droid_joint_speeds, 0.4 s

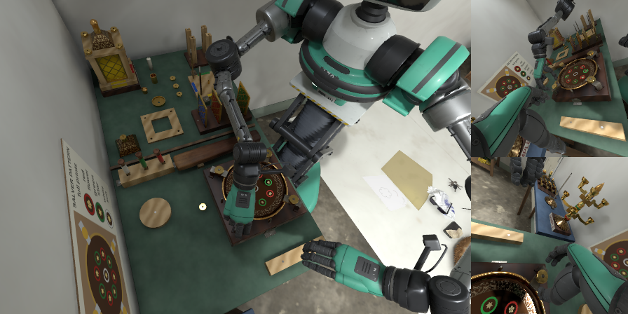R joints 78 11 -79 75 55 -60 28, 569 103 125, -1 -1 -100, 79 62 -2, 52, tips 14 13 124, 24 80 125, 6 80 125, -10 40 66, -21 39 59. L joints 69 68 -58 80 123 -77 -70, 514 322 208, 5 -17 -98, -24 95 -18, 92, tips 15 7 124, 21 -100 126, 4 -101 125, -12 -101 122, -28 -100 105. Torso joints 263. Base. Camera 755 188 805, -40 -31 -86, -71 70 8

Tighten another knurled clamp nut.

[-0.02, -0.01, -0.01, -0.02, -0.01, 0.03, -0.01, 0.59, 0.002, 0.025, 0.000, 0.000, -0.025, -0.002, 0.000, -0.024, -0.002, 0.000, 0.000, 0.000, 0.000, 0.000, 0.000, 0.00, 0.00, 0.00, 0.00, 0.00, 0.00, 0.00, 0.04, 0.000, 0.000, 0.000, 0.000, 0.000, 0.000, 0.000, 0.000, 0.000, 0.000, 0.000, 0.000, 0.000, 0.000, 0.000, 0.000, 0.000, 0.000, 0.000]
